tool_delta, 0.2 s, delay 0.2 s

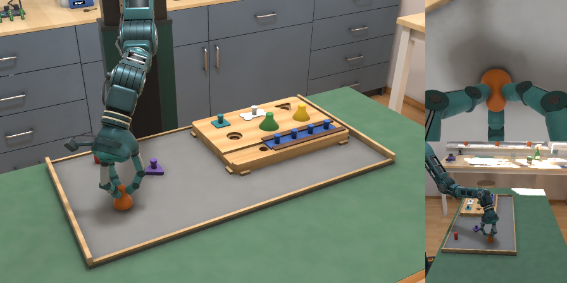R -216 642 901, 0 100 0, 43 0 90, 16, tips 0 -16 152, 14 8 152, -14 8 152. Base. Camera 699, -1 50 86, 100 2 0

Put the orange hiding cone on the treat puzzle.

R479556479500500500485t500516492i479488486m520488488 B500500500
